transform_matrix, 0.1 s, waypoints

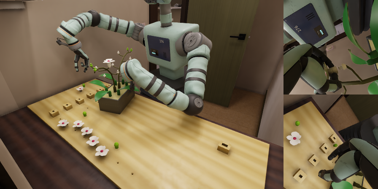R 539 -150 182, 35 18 -92, -90 -21 -38, 17, tips 13 19 105, 12 61 105, 6 36 62. L 365 33 201, 10 -93 -35, 97 16 -16, 6, tips 13 -21 91, 16 -43 92, 5 -37 54. Base. Camera 759 692 474, -52 -70 -49, -80 61 -3
right matrix: 0.258 -0.900 0.351 0.539 -0.962 -0.207 0.176 -0.150 -0.085 -0.383 -0.920 0.182; gripper: 0.017; thumb: 0.013 0.019 0.105; index: 0.012 0.061 0.105; middle: 0.006 0.036 0.062
left matrix: -0.208 0.973 0.097 0.365 0.325 0.162 -0.932 0.033 -0.923 -0.162 -0.350 0.201; gripper: 0.006; thumb: 0.013 -0.021 0.091; index: 0.016 -0.043 0.092; middle: 0.005 -0.037 0.054
base: 0.000 0.000 0.000

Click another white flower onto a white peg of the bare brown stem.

right matrix: 0.264 -0.897 0.355 0.539 -0.961 -0.213 0.175 -0.150 -0.081 -0.388 -0.918 0.182; gripper: 0.018; thumb: 0.013 0.018 0.105
left matrix: -0.209 0.973 0.097 0.365 0.325 0.163 -0.932 0.033 -0.922 -0.164 -0.350 0.195; gripper: 0.000; thumb: 0.014 -0.023 0.090; index: 0.017 -0.037 0.088
base: 0.000 0.001 0.000
